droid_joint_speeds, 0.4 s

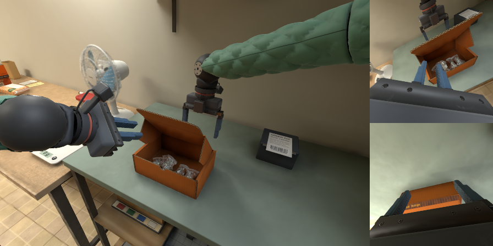R joints 77 11 -106 72 90 -72 62, 807 96 100, -14 0 -99, 0 -100 0, 110. L joints 14 53 -55 136 -14 -65 34, 585 185 194, 85 -13 -51, -41 -77 -49, 24. Torso joints 901. Base. Camera 307 -101 452, 76 39 -52, 47 -88 3

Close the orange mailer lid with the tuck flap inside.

[-0.18, -0.18, 0.09, -0.34, 0.29, -0.27, -0.26, 0.00, 0.39, -0.04, -0.19, 0.08, 0.51, -0.38, -0.74, 0.61, 0.001, 0.000, 0.000, 0.000]
